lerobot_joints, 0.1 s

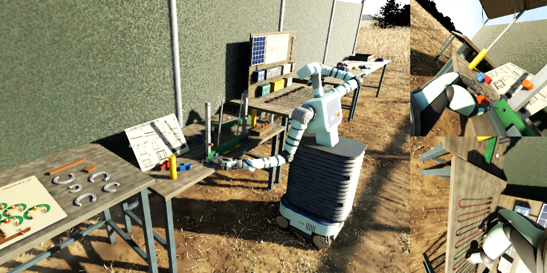R joints 103 141 -65 127 117 -93 3, 352 -536 350, -3 -72 -69, 89 30 -35, 15, tips 14 20 90, 14 59 92, 6 36 62. L joints 23 5 72 89 86 -33 18, 445 642 33, 100 0 0, 0 -100 0, 13, tips 13 -26 104, 20 -51 105, 5 -52 105. Torso joints 125. Base. Camera -520 1794 883, 63 -66 -41, -72 -69 -2
{"right_j1.pos": 103.2, "right_j2.pos": 140.6, "right_j3.pos": -65.4, "right_j4.pos": 126.7, "right_j5.pos": 117.4, "right_j6.pos": -92.8, "right_j7.pos": 3.0, "right_grip.pos": 18, "right_thumb_x.pos": 14.0, "right_thumb_y.pos": 20.2, "right_thumb_z.pos": 90.2, "right_index_x.pos": 14.3, "right_index_y.pos": 58.6, "right_index_z.pos": 92.0, "right_middle_x.pos": 5.5, "right_middle_y.pos": 36.1, "right_middle_z.pos": 62.0, "left_j1.pos": 23.4, "left_j2.pos": 4.9, "left_j3.pos": 72.0, "left_j4.pos": 89.1, "left_j5.pos": 86.1, "left_j6.pos": -33.4, "left_j7.pos": 18.5, "left_grip.pos": 16, "left_thumb_x.pos": 12.7, "left_thumb_y.pos": -26.1, "left_thumb_z.pos": 104.5, "left_index_x.pos": 20.0, "left_index_y.pos": -51.0, "left_index_z.pos": 105.4, "left_middle_x.pos": 4.8, "left_middle_y.pos": -52.1, "left_middle_z.pos": 104.7, "t1.pos": 125.0, "forward.pos": 0.0, "left.pos": 0.0, "turn_left.pos": 0.0}

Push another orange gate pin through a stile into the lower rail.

{"right_j1.pos": 103.2, "right_j2.pos": 140.6, "right_j3.pos": -65.4, "right_j4.pos": 126.7, "right_j5.pos": 117.4, "right_j6.pos": -92.8, "right_j7.pos": 3.0, "right_grip.pos": 18, "right_thumb_x.pos": 14.0, "right_thumb_y.pos": 20.1, "right_thumb_z.pos": 90.2, "right_index_x.pos": 14.9, "right_index_y.pos": 58.7, "right_index_z.pos": 91.3, "right_middle_x.pos": 5.5, "right_middle_y.pos": 36.2, "right_middle_z.pos": 62.2, "left_j1.pos": 23.4, "left_j2.pos": 4.8, "left_j3.pos": 72.0, "left_j4.pos": 89.2, "left_j5.pos": 86.2, "left_j6.pos": -33.4, "left_j7.pos": 18.4, "left_grip.pos": 0, "left_thumb_x.pos": 13.2, "left_thumb_y.pos": -37.3, "left_thumb_z.pos": 101.4, "left_index_x.pos": 19.4, "left_index_y.pos": -45.1, "left_index_z.pos": 103.6, "left_middle_x.pos": 4.7, "left_middle_y.pos": -46.9, "left_middle_z.pos": 102.5, "t1.pos": 125.0, "forward.pos": 0.0, "left.pos": -0.1, "turn_left.pos": 0.0}
